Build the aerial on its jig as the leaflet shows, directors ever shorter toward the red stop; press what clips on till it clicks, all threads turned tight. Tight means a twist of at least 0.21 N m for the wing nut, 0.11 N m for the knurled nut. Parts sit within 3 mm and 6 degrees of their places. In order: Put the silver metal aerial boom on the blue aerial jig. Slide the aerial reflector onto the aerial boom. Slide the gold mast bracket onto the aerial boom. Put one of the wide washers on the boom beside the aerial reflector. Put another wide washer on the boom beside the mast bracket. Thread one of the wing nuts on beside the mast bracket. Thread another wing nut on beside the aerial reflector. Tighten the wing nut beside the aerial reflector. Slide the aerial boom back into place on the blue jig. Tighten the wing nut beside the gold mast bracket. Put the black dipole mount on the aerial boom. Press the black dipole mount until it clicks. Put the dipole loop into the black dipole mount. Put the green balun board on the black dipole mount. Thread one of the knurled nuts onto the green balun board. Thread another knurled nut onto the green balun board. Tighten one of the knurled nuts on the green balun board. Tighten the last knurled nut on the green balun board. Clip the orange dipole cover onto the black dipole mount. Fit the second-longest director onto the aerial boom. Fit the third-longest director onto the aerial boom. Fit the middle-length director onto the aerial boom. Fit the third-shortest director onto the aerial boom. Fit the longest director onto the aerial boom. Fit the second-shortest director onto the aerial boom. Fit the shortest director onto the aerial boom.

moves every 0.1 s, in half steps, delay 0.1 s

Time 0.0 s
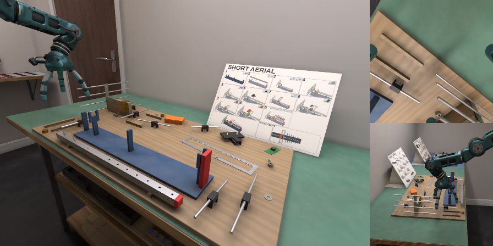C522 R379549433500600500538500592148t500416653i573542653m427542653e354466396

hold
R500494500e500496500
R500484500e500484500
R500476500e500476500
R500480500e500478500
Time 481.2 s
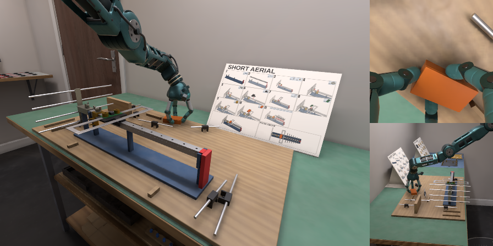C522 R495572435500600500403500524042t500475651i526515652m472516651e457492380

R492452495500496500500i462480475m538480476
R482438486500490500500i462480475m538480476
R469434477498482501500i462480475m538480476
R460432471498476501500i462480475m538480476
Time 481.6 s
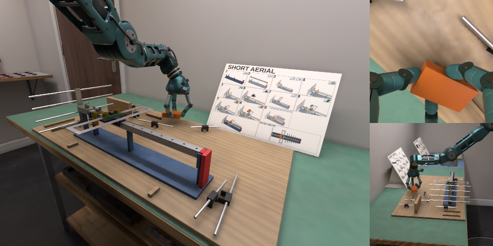C522 R492562433500600500402500519042t500476651i526515652m472516651e453502372

R451424462499470503500i461480475m538480476
R440420453498462504500i461480475m538480476
R430434440497454502500i461481475m539481476
R421458429497446502500i461481475m539481476
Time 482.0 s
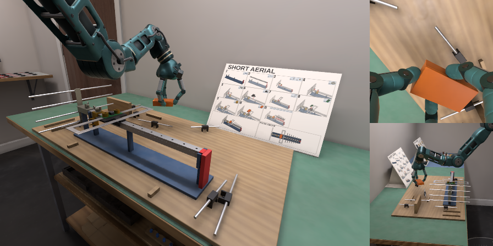C522 R484548426499600500400499500042t500476651i526515652m472516651e449510365

R419474419496442505500i461481475m539481476
R420480413496440505500i461481475m539481476
R423480411496440505500i461481475m539481476
R428480411496440505500i461481475m539481476
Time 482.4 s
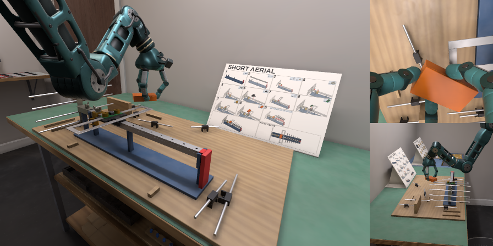C522 R465540407498600498410497456042t500476651i526515652m472516651e440522347

R432480410497440507500i461481475m539482476
R436484408499442506500i461482475m539482476
R451500425499452506500i460482475m539482476
R468520449498468504500i460482474m540482475
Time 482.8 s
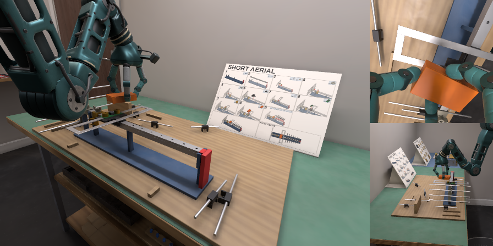C522 R453536391497600496432495427042t500476651i526515652m472516651e437526336

R484522475498482504500t500524488i460482474m540482475
Ri460482474m540482475
Ri460482474m540482475
Ri460482474m540482475
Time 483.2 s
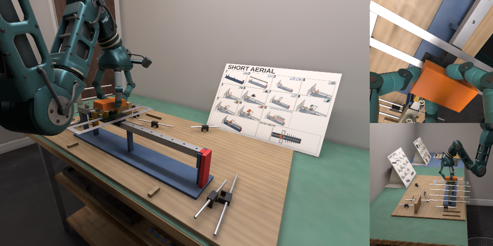C522 R449539383496600495445493417042t500475651i526515652m472516651e435528327

Ri460482474m540482475
R498498497502500496500i460482474m540482475
R497498495507500493500i460482474m540482475
R498506497t500523489i460482474m540482475
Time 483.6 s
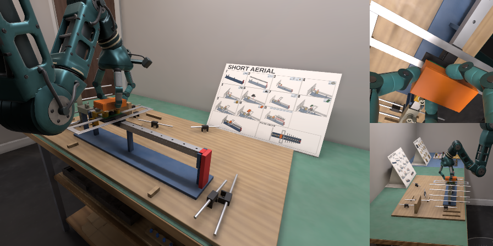C522 R449539383496600495444494417042t500475651i526515652m472516651e435528326

R499518498503498498500i459482474m540482475
R500526500i459482474m540482475
R501524502i459482473m541482474
R500514500i459482473m541482474
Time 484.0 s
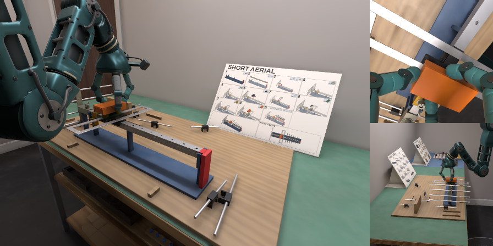C522 R449542383499600498445498416042t500475651i526515652m472516651e434529321

R500506500i459482473m541482474
Ri459482473m541482474
Ri459482473m541482474
Rt500522489i459482473m541483474
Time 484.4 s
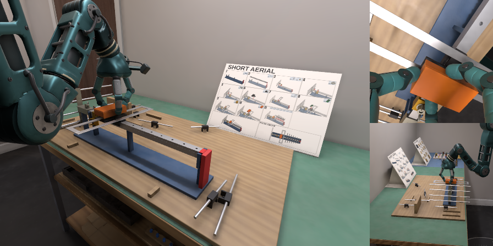C522 R449544383499600498445498416042t500475651i526515652m472516651e434529320

R500504500i459482473m541483474
R500508500i459483473m541483474
R500512500i459483473m541483474
R500512500i458483473m541483474
R500514500t500522490i458483473m541483474
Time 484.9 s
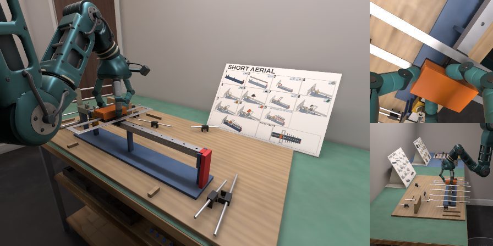C522 R449546383499600498445498416041t500475651i526515651m473516651e434529318

R500518500i459483474m541483475
R500520500i460484475m540484477
R500518500t500526485i464479476m536479478
R500512500
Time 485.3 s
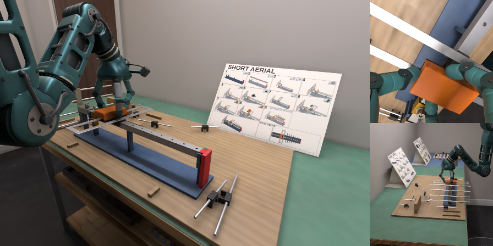C522 R449546383499600499445499416041t500475651i526515651m473516651e434529318

R499502498t500523489i468482482m532482483
R499500498t500510496i485492494m514492495
R501500497t500499500i499500500m501500500
Rt500499500i501500500m499500500
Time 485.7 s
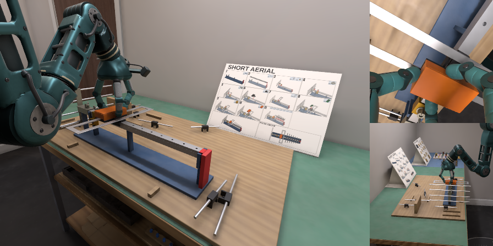C522 R449546383499600498445498416043t500475651i527516651m472516651e434529318

Rt500498500m499500500
Rt500498500i501501500m499500500
Rt500495500i503502500m497502500
Rt500487501i508504500m493504500
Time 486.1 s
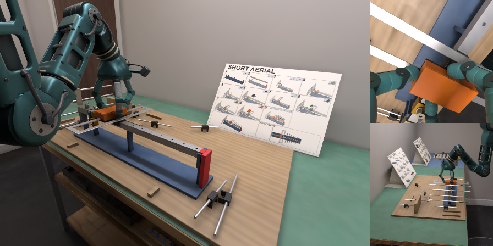C522 R449546383499600498445498416049t500472651i529517652m469518652e434529318

Rt500485502i506504501m492505501
Rt500486502m496502501
Rt500490501m500500501
R499502503i499500500m501500500
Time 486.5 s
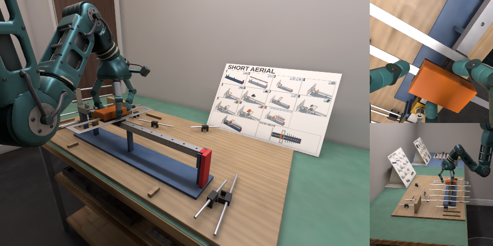C522 R449546383499600498445498416068t500456652i535520652m463522653e434529318

Rt500508499i491495498m509495498
Rt500520496i479488493m520488493
Rt500530491i469482485m531482486
R500498500t500495502i508505502m494503502
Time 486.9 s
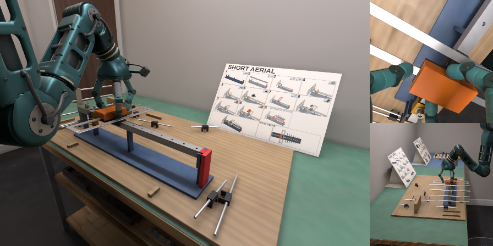C522 R449546383499600498445498416044t500473649i526515650m471516650e434529318

R502480503500506500500t500486504i511506503m492505503
R501460506500512500500t500494503i502501502m499501502
R501462509500520500500t500517496i480489494m519489494
R500480514499528498500t500531489i464479482m535480483
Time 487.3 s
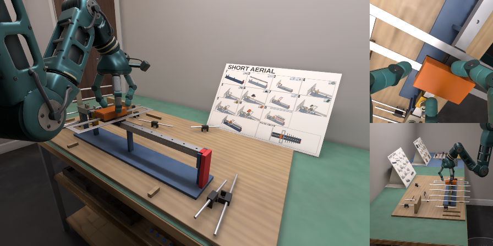C522 R449540384499600499439498421047t500468652i527516652m472516652e434529324

R501494516499532498500t500499501i501501501m499501501
R501500516499534498500t500492505i510506506m491505506
R502502515500536500500
R502502515500534500500
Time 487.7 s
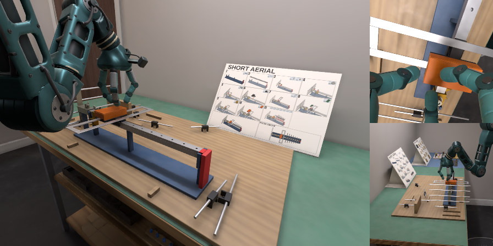C522 R449540387499600498423498436036t500473652i521512651m478513651e434528329

R502502518500532500500
R503502520501532497500
R506502525504532495500
R509500530507530496500
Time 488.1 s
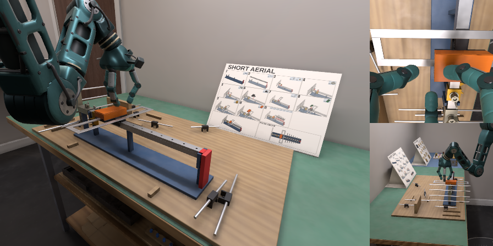C522 R450540391500600499410499456039t500472653i523514652m476514652e434527334

R511498533508530495500
R513496536510530494500
R516496544512534493500
R522496554515540493500
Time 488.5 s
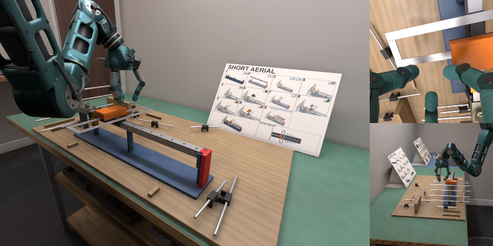C522 R452540398504600505403505477039t500472653i523514652m476514652e433525339

R528496572519548493500
R536496588526558493500
R538498599533562496500
R536502603536562501500
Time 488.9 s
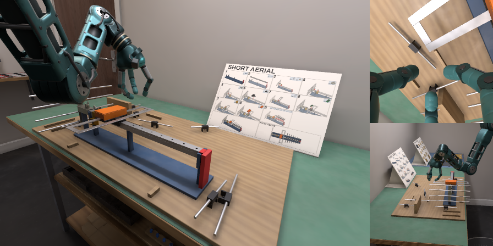C522 R459539415513598518402510515039t500472653i524514652m476514652e433521350

R529506600540558511500
R520508596542556518500
R507510587542554526500
R499510578540552529500
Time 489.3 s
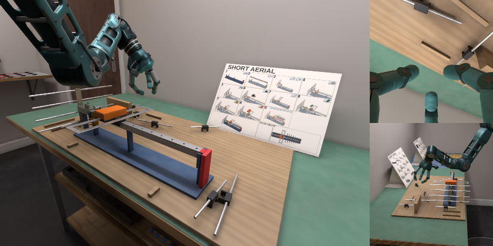C522 R464541438515590540420488558039t500472653i524514652m476514652e437512365

R490512567537550536500
R485512559533552538500
R483510548530554540500
R480508540525554541500
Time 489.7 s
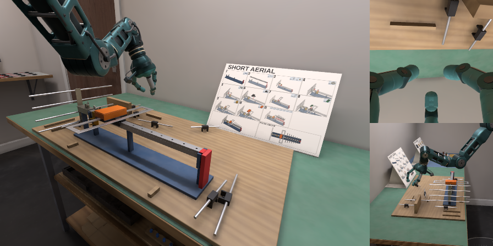C522 R461543451511582556454455576039t500472653i524514652m476514652e440507370

R481508533519554542500
R481506526513554544500
R482506516509556544500
R480508510503558543500
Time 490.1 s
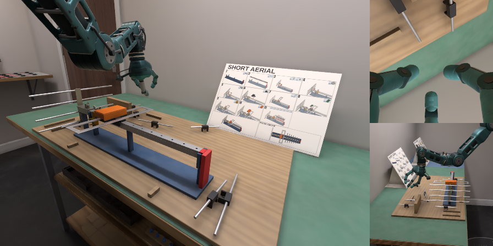C522 R457544457510579560496440580039t500472653i524514652m476514652e442505373

R483508503498558542500
R485508498493558542500
R485508491488558541500
R485508483484558538500
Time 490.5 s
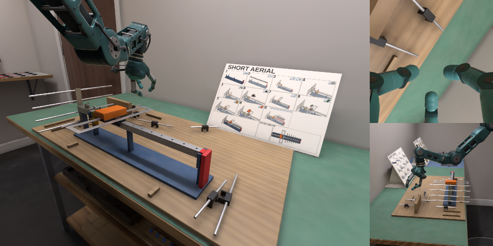C522 R453546457510584553546449573039t500472653i524514652m476514652e444502375

R488506477480556536500
R488506472475556535500
R488504465470556531500
R491504459466556526500
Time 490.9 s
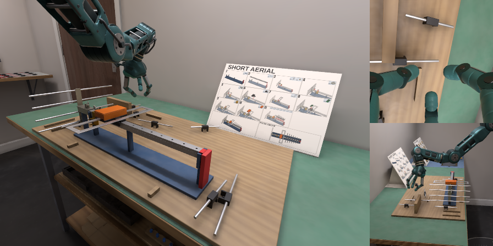C522 R450548450505595532585479548039t500472653i524514652m476514652e448499377

R492504453464556522500
R493504450464556518500
R495504458468556513500
R496504474475558506500
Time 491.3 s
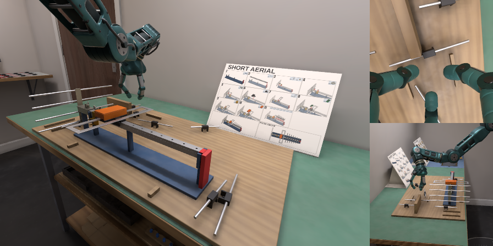C522 R449549441501600509598497518039t500472653i524514652m476514652e449500376

R496506498485562502500
R496506519494566501500
R496512528500566500500
R496520528502562499500
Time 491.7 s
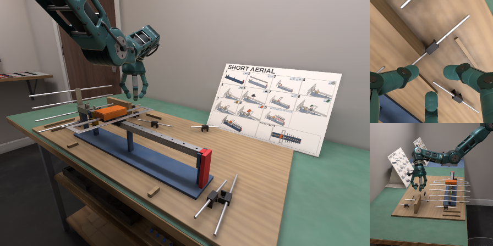C522 R448550442500600499595499467039t500472653i524514652m476514652e449502374

R498534520502544499500
R500548512502526499500
R500556504502512499500
R499556503502506499500
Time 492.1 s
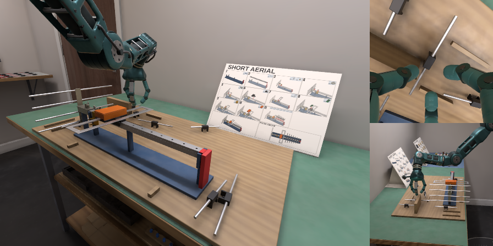C522 R447558445500600499585499447039t500472653i524514652m476514652e447504372

R501536502
R500514500
hold
hold
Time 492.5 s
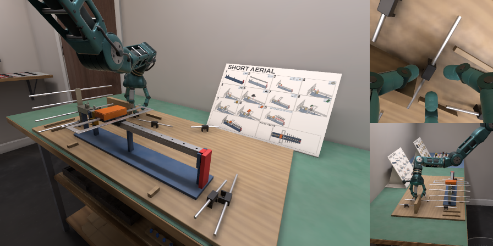C522 R447564445501600500584499446039t500472653i524514652m476514652e447505372

R500510500501496502500
R500520500499494503500
R502524499
R502522499500498500500
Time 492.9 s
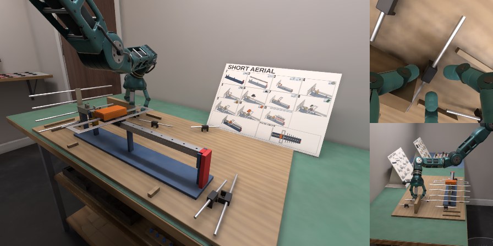C522 R447567445500600499585500448039t500472653i524514652m476514652e447504372

R500518500
R500510500
R500504500
hold
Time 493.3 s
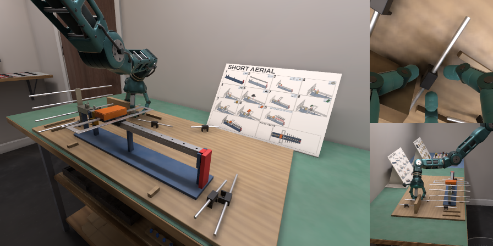C522 R448570445500600500586500448039t500472653i524514652m476514652e448503373

Rt500504500i498499500m502499500
R500500500t500506500i496498500m504497500
Rt500506500
Rt500506500i496498500m504497500
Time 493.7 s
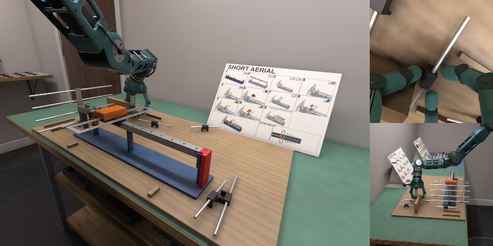C522 R448570445500600500586500448032t500477653i521512652m479512653e448504373

Rt500506500i496498500m504497500
R500500500t500506500i496498500m504497500
Rt500506500i496498500m505497500
Rt500502499i499500499m501499499
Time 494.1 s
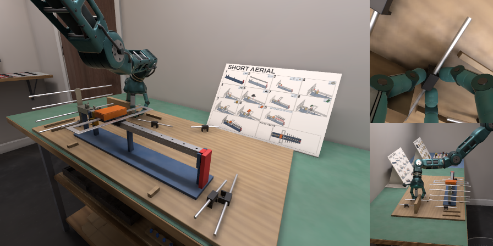C522 R447570445500600500586500448021t500484654i518510653m483510653e448504373

Rt500505497i495497497m505497497
Rt500509495i490494495m510494494
Ri489494495m511494495
Rt500508497i492495497m508495497
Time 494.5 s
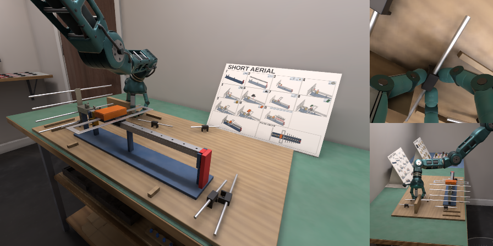C522 R448570445500600500586500448018t500484653i515509651m485509652e448504373

Rt500509496i497498498m506496497
Ri498499499
Ri498498499m506496497
R500494500
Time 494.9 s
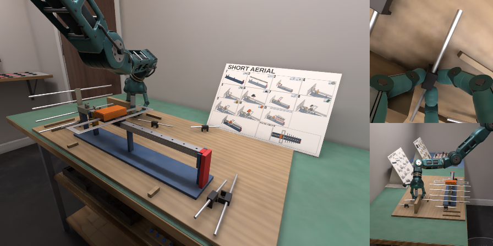C522 R447570445500600500586500448016t500483653i514508651m486508651e448504373

R500466500i498498499m505496498
R500432500i498497499m505495498
R500398500i498497499m505495497
R500378500t500511495i497497498m506494496
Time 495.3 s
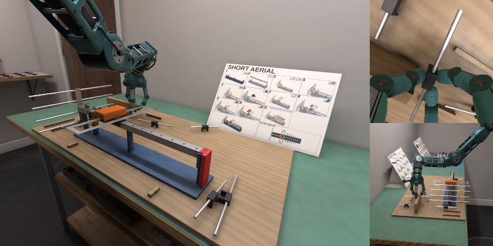C522 R448561445500600500586500448017t500483653i514508651m485508652e447504372

R500372500t500512494i495496497m507493495
R500382500t500513494i494495497m508492495
R501404502t500512494i495495497m508492495
R501430502i495495497m508492495
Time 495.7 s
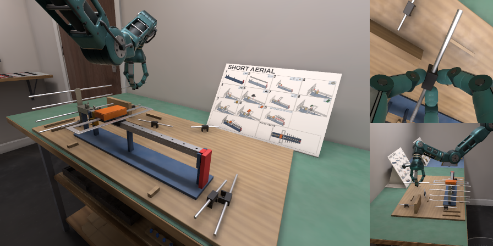C522 R448536445500600500586500448016t500484653i513508651m486508651e448501375

R500462500t500510495i497496498m506493496
R500486500t500509496i500497500m504494498
Ri500497500m504494498
Rt500510495i500497499m504494497
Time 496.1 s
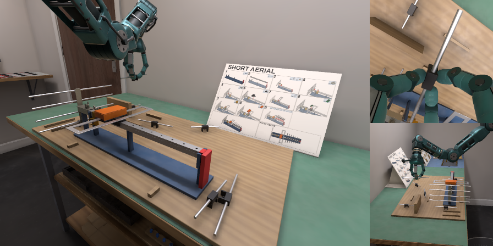C522 R448529445500600500586500448017t500484653i514508651m485508652e449498378

Ri499497499m504493497
Rt500511495i499497499m504493497 B494500500
Rt500510495i499497499m504493497 B482500500
Ri500497499m503493497 B468500500
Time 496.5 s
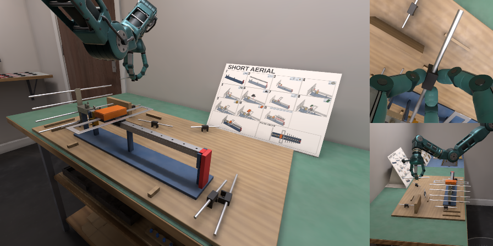C522 R447529445500600499586500448016t500484653i514508651m486508651e448498377

Ri500497499m503493497 B457500500
Ri500497499m503493497 B447500500
Ri500496500m503493498 B440500500
Ri500496500m503493498 B435500500
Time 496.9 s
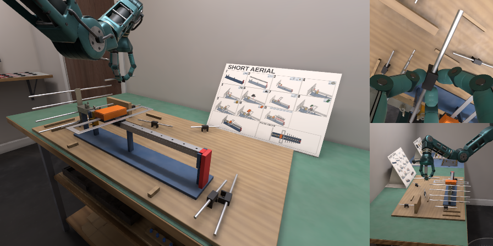C522 R436529429500600500586500448017t500484652i514508651m485508651e439498364

R500500500i500496500m504493498 B433500500
Ri500496499m504493497 B434500500
Ri500496499m504493497 B437500500
Ri500496499m504493497 B444500500
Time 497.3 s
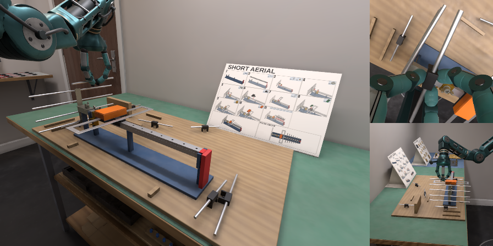C522 R419529403500600500586500448017t500484652i514508651m486508651e420498336

Ri500496499m503493497 B452500500
Ri500496499m503493497 B464500500
Ri500496499m503493497 B476500500
Ri500496500m504493498 B489500500
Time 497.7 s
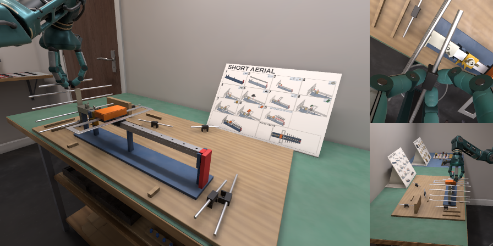C522 R410528390500600500586500448017t500484652i514508651m485508651e412498324

Ri500496500m504493498
Ri500496500m504493498
Ri500496499m504493497
Ri500496499m504493497
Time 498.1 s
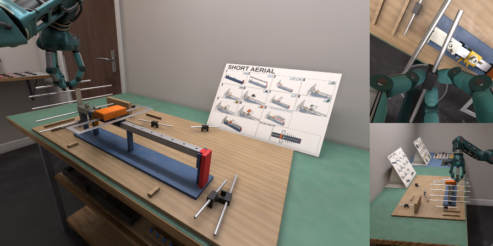C522 R410529390500600500586500448017t500484652i514508652m485508652e411498322

Ri500496499m504493497
Ri500496499m504493497
Ri500496499m504493497
Ri500496499m504493497
